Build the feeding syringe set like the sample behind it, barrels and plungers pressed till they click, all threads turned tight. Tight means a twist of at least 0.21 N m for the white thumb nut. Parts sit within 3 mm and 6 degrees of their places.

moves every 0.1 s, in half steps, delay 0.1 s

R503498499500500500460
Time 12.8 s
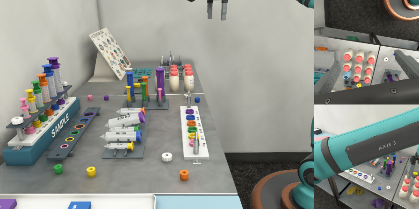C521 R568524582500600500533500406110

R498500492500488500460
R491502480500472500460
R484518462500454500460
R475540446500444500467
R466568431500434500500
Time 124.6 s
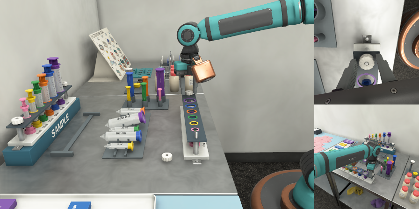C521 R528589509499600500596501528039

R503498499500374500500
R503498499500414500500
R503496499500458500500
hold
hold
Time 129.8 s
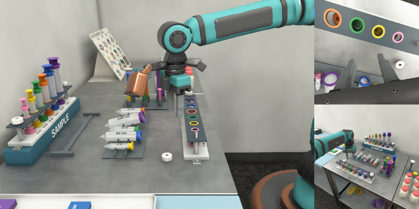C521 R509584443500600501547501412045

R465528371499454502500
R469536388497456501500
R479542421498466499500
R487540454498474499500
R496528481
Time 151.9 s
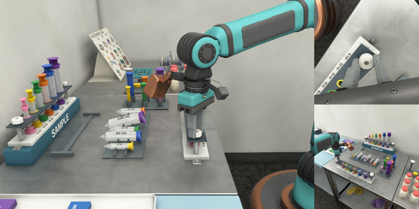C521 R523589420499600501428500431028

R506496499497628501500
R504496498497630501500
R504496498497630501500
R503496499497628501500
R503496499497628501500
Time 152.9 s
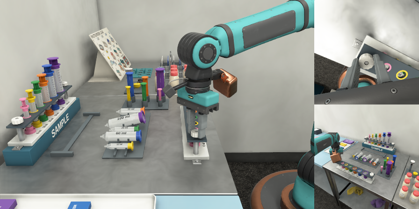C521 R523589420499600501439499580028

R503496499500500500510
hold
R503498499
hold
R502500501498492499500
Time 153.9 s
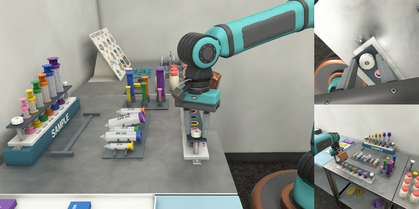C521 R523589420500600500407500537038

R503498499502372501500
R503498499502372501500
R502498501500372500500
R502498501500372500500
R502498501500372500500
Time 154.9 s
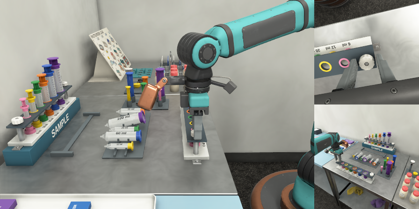C521 R523589420500600501507501400038

R502498501500372500500
R502498501500372500500
R502498501500372500500
R502498501500372500500
R502498501501372498500
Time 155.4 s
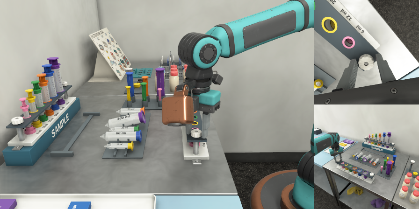C521 R523589420499600500588501453038

R500498500501372498500
R500498500501372498500
R502498501500372500500
R502498501500372500500
R502498501500372500500
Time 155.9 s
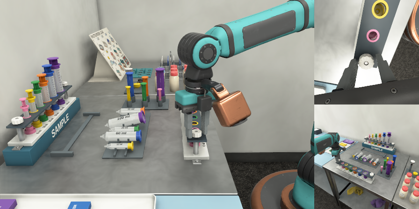C521 R523589420499600500587501549038

R502498501501378498500
R502498501503416499500
hold
R503496499500490500500
hold
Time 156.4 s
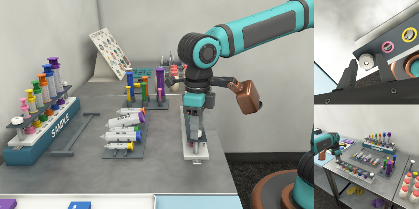C521 R523589420499600500537500593038

R502498501
hold
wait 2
R502498501500500500485
hold
hold
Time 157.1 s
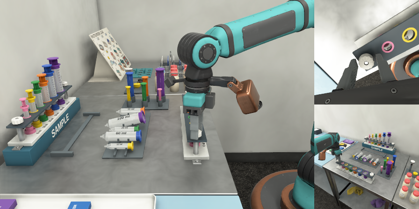C521 R523589420500600500537500593030

hold
R502498501500524500500
R502498501500568500493
R502498501500606500504
R502498501500624500500
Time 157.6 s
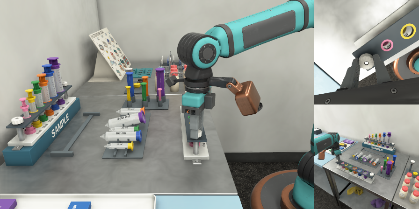C521 R523589420500600500551500586028

R502496501499626502500
R503496502499628502500
R503496502499628502500
R503496502499628502500
R503496502499628502500
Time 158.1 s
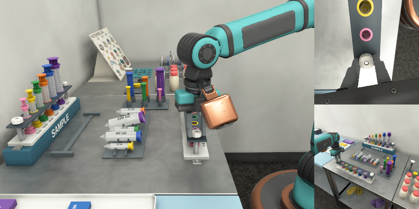C521 R523589420500600500600500505028

R503496502499628502500
R503496502499630502500
R503496502499630502500
R503496502499628502500
R504496500500628500500
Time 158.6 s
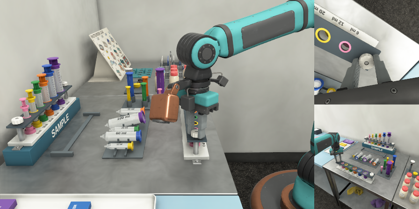C521 R523589420500600500557500418028

R506496502500628500500
R506496502500628500500
R504496500500628500500
R504496500500628500500
R504496500498628499500
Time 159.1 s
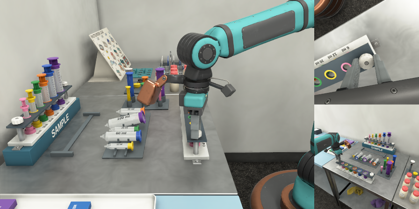C521 R522589420499600500461500408028

R506496499497628501500
R506496499497630501500
R506496499497630501500
R504496498498628499500
R504496498498628499500
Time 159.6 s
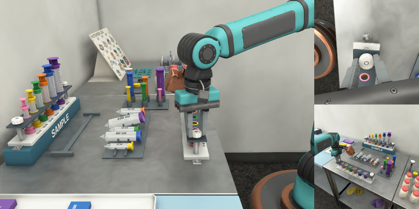C521 R523589420499600500401499485028

R503496499498628499500
R503496499497628501500
R503496499499604502500
R503496499499562502500
hold
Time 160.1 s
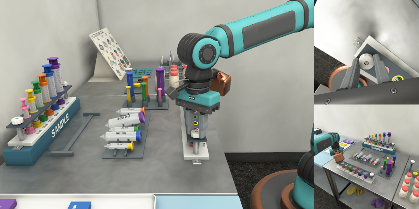C521 R523589420499600501432499573028

hold
hold
R503496499500500500510
hold
hold
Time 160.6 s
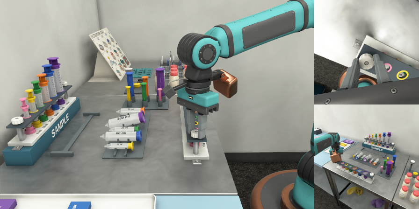C521 R523589420500600500440500580037

hold
R502500501499492502500
R502500501500454500500
R502498501500412500500
R500498500500382500500
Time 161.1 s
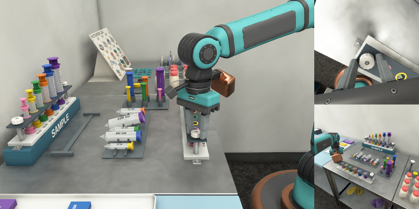C521 R523589420500600500428500570038

R502498501500372500500
R502498501502372501500
R502498501502372501500
R502498501502372501500
R502498501500370500500
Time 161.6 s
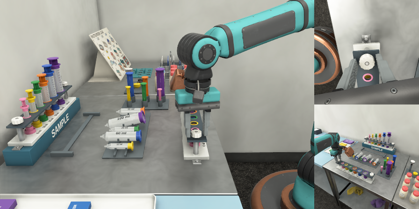C521 R523589420500600500402500478038

R503496499500370500500
R502496501500372500500
R502498501499372502500
R502498501499372502500
R502498501500372500500
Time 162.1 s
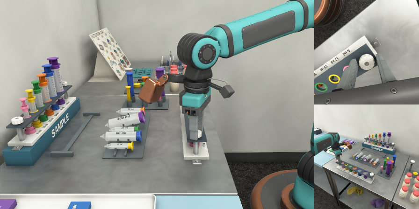C521 R523589420500600500467500406038

R502498501500372500500
R502498501500372500500
R502498501500372500500
R502496501500372500500
R502498501500372500500
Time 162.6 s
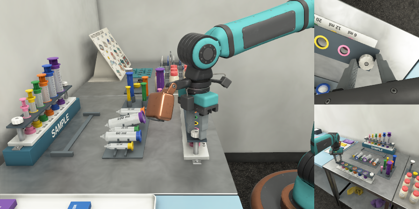C521 R523589420500600501562501422038

R502498501500372500500
R502498501500372500500
R502498501500372500500
R502498501501372498500
R502498501501372498500
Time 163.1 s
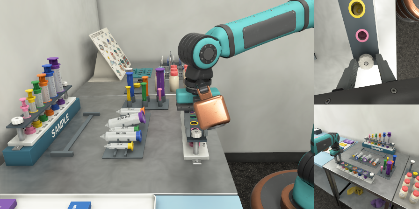C521 R523589420499600500599501511038

R502498501501370498500
R502498501500370500500
R502498501500378500500
R503498499500418500500
R503498499501460498500
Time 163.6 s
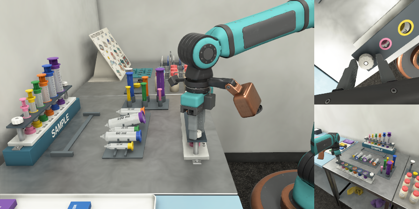C521 R523589420499600500546501589038

hold
hold
hold
R500496500502500501481
hold
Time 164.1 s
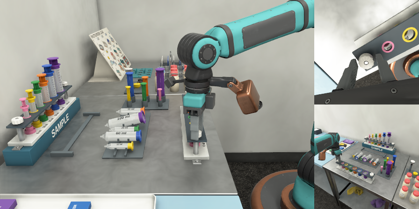C521 R523589420500600500537500593038

R502498501
hold
R502498501499508502500
R502498501499546502500
R502498501499588502500
R502498501499618502500
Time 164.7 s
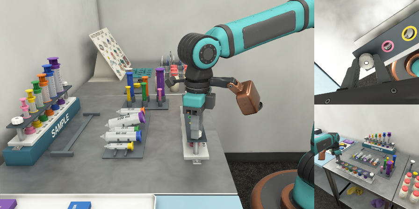C521 R523589420499600500544500590028

R502498501499626502500
R502498501499628502500
R503498502499628502500
R503498502499630502500
R503498502499630502500
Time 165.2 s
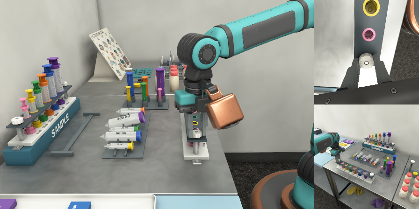C521 R523589420500600501599500515028

R503498502499630502500
R503498502499628502500
R505498503499628502500
R505496503499628502500
R505496503499630502500
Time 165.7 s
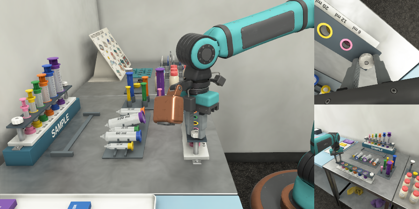C521 R522589420500600500565500424028

R506496502500630500500
R506496502500628500500
R506496502500628500500
R507496500500628500500
R507496500498630499500
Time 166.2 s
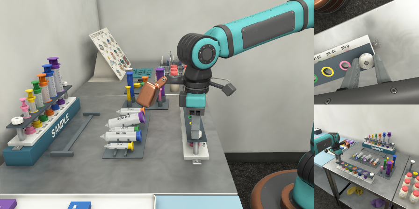C521 R522589420499600500471500404028

R506496499498630499500
R506496499498628499500
R506496499498628499500
R506496499497628501500
R504496498497630501500
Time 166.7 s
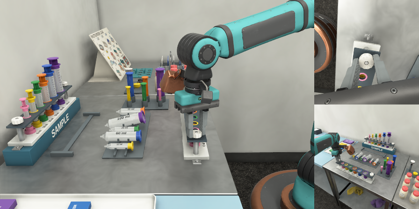C521 R523589421499600501403500474028

R504496498497630501500
R503496499498632499500
R504496500498626499500
R504496500498588499500
R504496500500544500500
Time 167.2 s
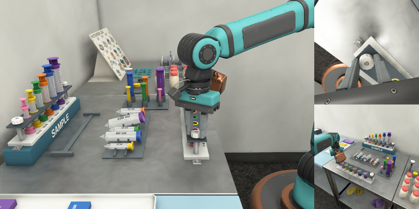C521 R523589420499600500425499567029

hold
hold
hold
R503496499500502500510
hold
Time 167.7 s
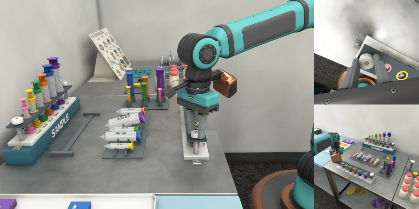C521 R523589420499600500439499579028

hold
hold
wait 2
R502478501500498500516
R501458503501492498500
R493448515502470497500
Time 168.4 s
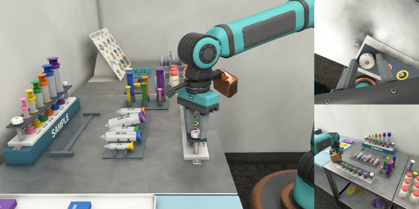C521 R523588420499600501439499579038

R483456530507446493500
R470472547510428492500
R462484556513422491500
R458490563513420494500
R457494565515420495500
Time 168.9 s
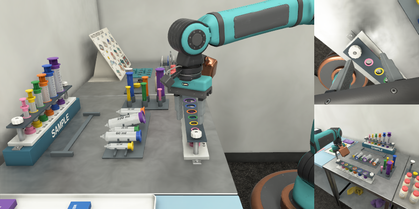C521 R518580427503600506413500549054

R454496565514418500500
R452498564514418500500
R451500566515420502500
R449502565517420504500
R449502565515420507500
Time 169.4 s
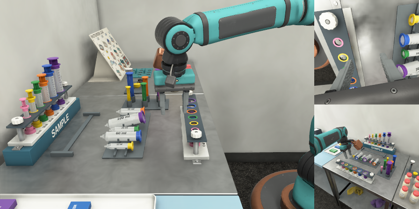C521 R507580441498598517401500487054

R449502565514418509500
R449502562512418510500
R449502562512418510500
R448502559511420512500
R449502558510420514500
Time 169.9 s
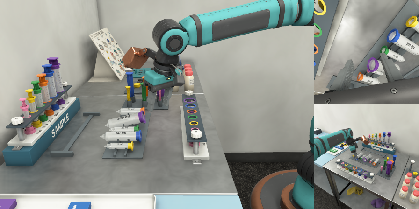C521 R495581456480596520428500430054

R451504554506420516500
R456506548505422515500
R467508533503434514500
R480508520502448511500
R492506509500468507500
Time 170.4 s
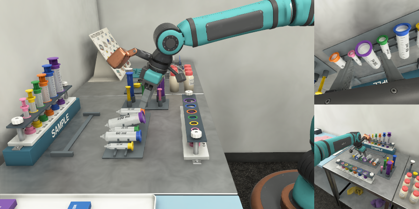C521 R484583467463592508481500402054

R498500503500486504500
R500498500
hold
hold
R501518498
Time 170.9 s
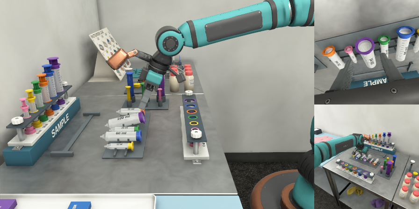C521 R483584468459591502495500400054

R500538500
R498552499
R500548500
R503540499
R503534499
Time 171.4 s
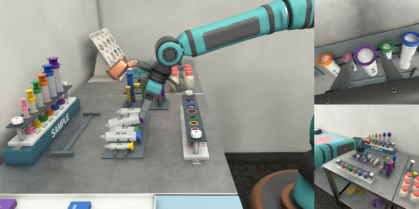C521 R482592468459591502494500400054

R503520499
hold
R503500499
hold
hold
R503498499500500500460
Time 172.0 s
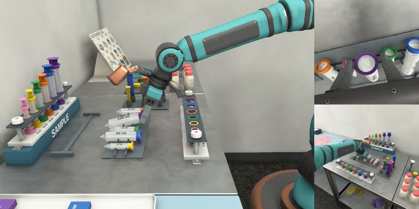C521 R483596468459591502494500400054

R503496499500500500460
R503496499500500500460
R502496501500500500490
R502498501500500500490
R500498500500500500490
R501498498
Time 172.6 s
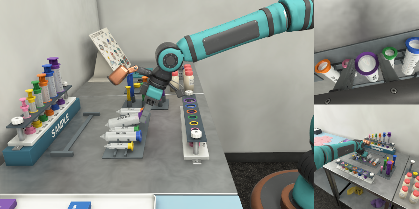C521 R483596468459591502494500400045

hold
hold
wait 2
R503472499
R504448500499502497500
R516424508499518487500
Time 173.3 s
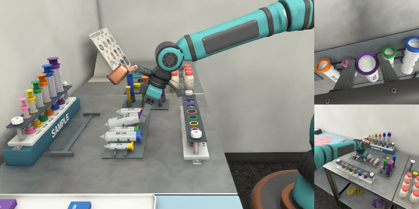C521 R482594468459591502494500400045

R530416517496536473500
R548414528491552461500
R563418535487562454500
R574424540479566451500
R579430540474568451500
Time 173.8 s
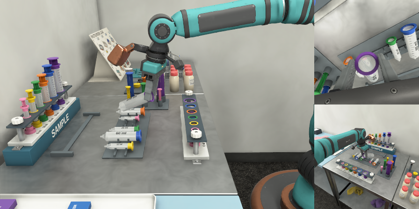C521 R491577473484599505462499408045

R579434540471568453500
R578438538466570457500
R576442537461570461500
R575444536456568465500
R571444533453568470500
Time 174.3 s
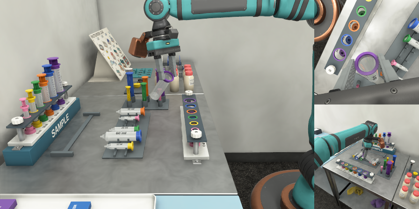C521 R508563482514597479419499441045

R567446533451568476500
R562448532450568482500
R558452532448568488500
R553464529447568495500
R547476527448566500500
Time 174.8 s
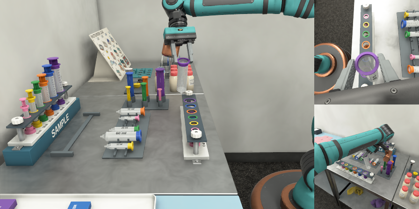C521 R522552489505578437400499491045

R530500519460550503500
R514520511475534503500
R503524502489516502500
R503512499
hold
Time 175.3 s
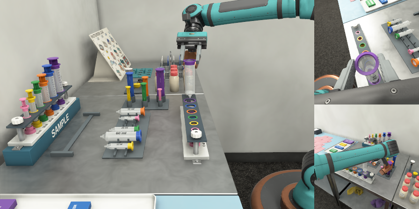C521 R526554493482560422402500522045

hold
R503498499500500500500
R503500499
R503516499
R502532501
R502546501498502499500
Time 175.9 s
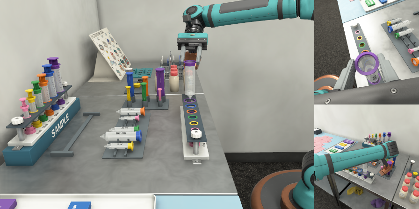C521 R527555493482560422403500522045

R503550499
R504544498
R504536498
R503530499
R503528499
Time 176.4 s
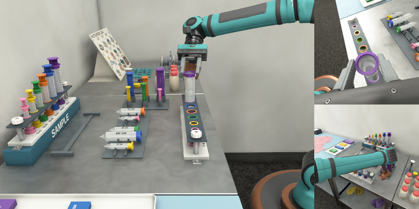C521 R526565493481559422403500523045

R501524498
hold
R502508497
R502500497
R502498497
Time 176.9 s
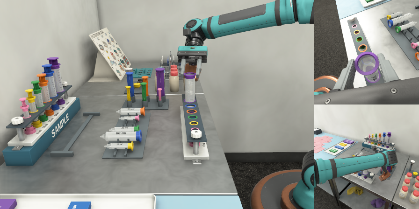C521 R526566493481559421403500523045

hold
hold
hold
R503498499502498501510
R503498499502498501509
hold
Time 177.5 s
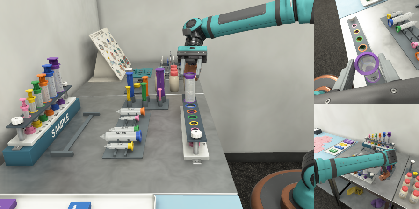C521 R526566493481560422403500523055

hold
hold
hold
R503476499501500498500
R501458503506500499500
R488454523519500496500
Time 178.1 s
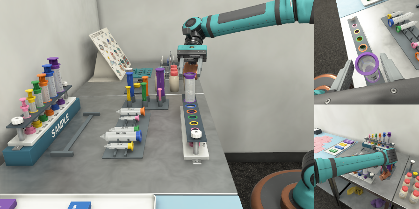C521 R526565493482560422403500522054

R469466549536500492500
R446480582554498487500
R431488605566496485500
R422492619572496484500
R421492625573496485500
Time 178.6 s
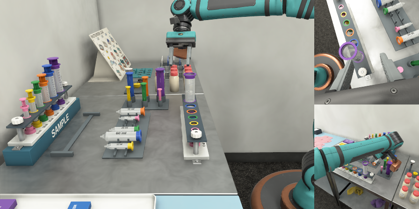C521 R516559509489585448402500521054

R426494617568498486500
R436498604561498489500
R452504579550498492500
R470508554539498494500
R486506526524498496500
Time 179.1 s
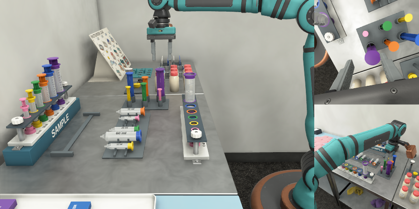C521 R501559532499600492402500519054

R496502510
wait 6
R504498498
hold
hold
hold
